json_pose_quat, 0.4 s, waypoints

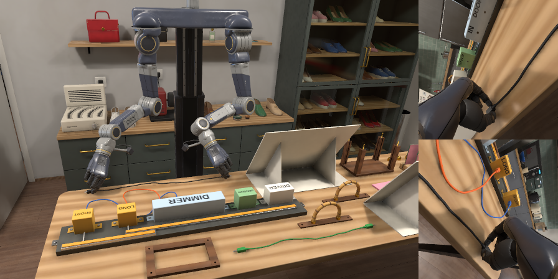R 441 -442 14, 7 -47 -88, 99 13 0, 0, tips 16 37 123, 16 59 125, 6 44 70, -10 40 62, -21 40 56. L 400 96 14, -3 48 -88, -100 -8 0, 3, tips 15 -33 124, 16 -59 125, 6 -43 75, -10 -40 66, -22 -39 60. Base. Camera 1537 -188 704, -90 17 -41, 17 98 3
{"right": {"position": [0.441, -0.442, 0.014], "rotation": [0.184, 0.639, 0.730, -0.159], "gripper": 0.000, "thumb": [0.016, 0.037, 0.123], "index": [0.016, 0.059, 0.125], "middle": [0.006, 0.044, 0.070], "ring": [-0.010, 0.040, 0.062], "little": [-0.021, 0.040, 0.056]}, "left": {"position": [0.400, 0.096, 0.014], "rotation": [0.169, -0.713, 0.657, 0.180], "gripper": 0.003, "thumb": [0.015, -0.033, 0.124], "index": [0.016, -0.059, 0.125], "middle": [0.006, -0.043, 0.075], "ring": [-0.010, -0.040, 0.066], "little": [-0.022, -0.039, 0.060]}, "base": [0.000, 0.000, 0.000]}

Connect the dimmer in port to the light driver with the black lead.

{"right": {"position": [0.440, -0.442, 0.012], "rotation": [0.180, 0.639, 0.731, -0.159], "thumb": [0.017, 0.049, 0.119], "index": [0.018, 0.044, 0.120], "middle": [0.006, 0.044, 0.065], "ring": [-0.010, 0.041, 0.058], "little": [-0.021, 0.040, 0.053]}, "left": {"position": [0.400, 0.097, 0.012], "rotation": [0.167, -0.712, 0.657, 0.181], "gripper": 0.000, "thumb": [0.017, -0.048, 0.119], "index": [0.018, -0.045, 0.119], "middle": [0.006, -0.043, 0.070], "ring": [-0.010, -0.040, 0.062], "little": [-0.021, -0.039, 0.057]}}
